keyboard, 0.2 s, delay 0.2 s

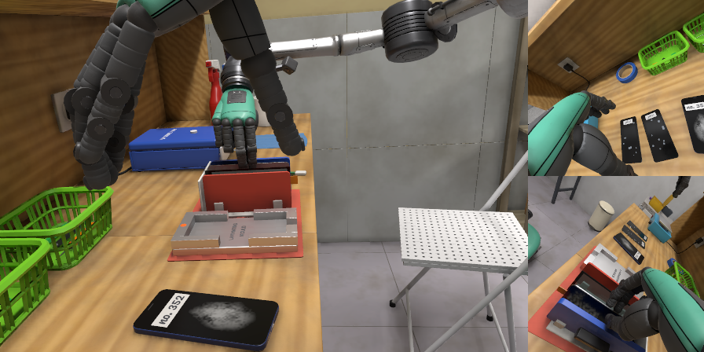R -46 231 724, -1 100 -9, -3 -9 -100, 7, tips 15 36 124, 24 58 125, 7 58 126, -10 40 66, -22 39 60. L -45 70 257, 0 100 0, 98 0 18, 96, tips 15 12 123, 21 -106 124, 4 -106 125, -13 -107 122, -28 -104 102. Base. Camera 312, -2 34 94, 100 7 0

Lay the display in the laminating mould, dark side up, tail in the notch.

R> x7 thumb 0 2 0 index 0 -3 0 middle 0 -2 0
